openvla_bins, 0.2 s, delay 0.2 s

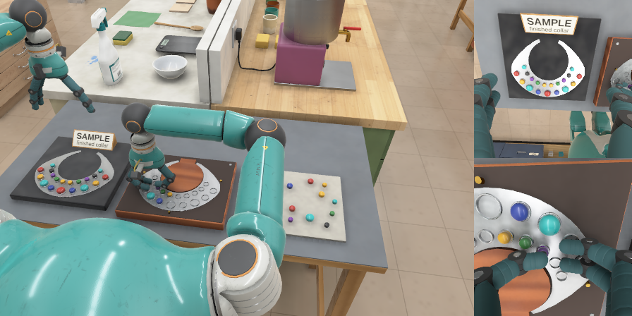R -230 80 981, 0 74 68, -99 -8 9, 11, tips 0 -14 125, 12 15 131, -12 14 130. L -456 -139 933, 0 74 67, 99 11 -11, 126, tips 0 75 145, 12 -74 147, -12 -74 147. Base. Camera 757, 0 -74 -67

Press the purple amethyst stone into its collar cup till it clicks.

134 118 119 128 128 128 43 128 127 129 128 128 128 128 128 128 128 128 128 128 128 128 255 128 128 128 128 128 128 128 128 128 128 128 128
